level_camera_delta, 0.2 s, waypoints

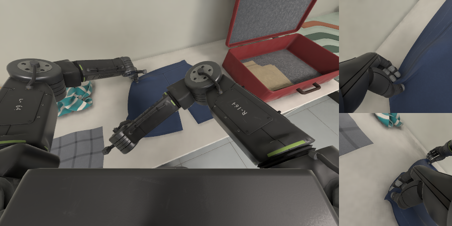R -192 540 198, 0 100 1, -42 -1 91, 0, tips 11 39 100, 18 49 105, 1 48 105, -11 43 102, -24 44 92. L -203 539 546, 0 100 0, 20 0 -98, 15, tips 13 -27 105, 17 -56 106, 3 -54 105, -10 -44 103, -23 -48 92. Base. Head 0 60. Camera 1313, 0 87 50, 100 0 0

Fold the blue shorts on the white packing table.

R500503502500500500500t507528482i499477489m502487494r500499500l500500500 L499504499499500500490t500496500i500508499m500505500r500504500l500505500 B500500500 E500500
